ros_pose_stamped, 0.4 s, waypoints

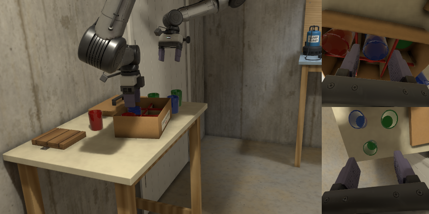R 269 -274 214, 0 31 -95, 100 2 0, 65. L 292 22 99, 0 0 -100, 23 -97 0, 56. Base. Camera -323 1009 426, 43 -85 -29, -90 -44 -5
right_pose: {position: {x: 0.2693, y: -0.2745, z: 0.2143}, orientation: {x: -0.690, y: -0.706, z: -0.112, w: 0.112}}
right_gripper: {position: 0.0650}
left_pose: {position: {x: 0.2919, y: 0.0218, z: 0.0991}, orientation: {x: -0.993, y: -0.115, z: 0.001, w: 0.000}}
left_gripper: {position: 0.0557}
base: {forward: 0.0000, left: 0.0000, turn_left: 0.000}

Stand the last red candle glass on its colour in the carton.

right_pose: {position: {x: 0.2696, y: -0.2744, z: 0.2143}, orientation: {x: -0.690, y: -0.706, z: -0.112, w: 0.112}}
left_pose: {position: {x: 0.3638, y: 0.0629, z: 0.1119}, orientation: {x: -0.993, y: -0.115, z: 0.001, w: 0.000}}
left_gripper: {position: 0.0647}
base: {forward: -0.0001, left: 0.0001, turn_left: 0.000}
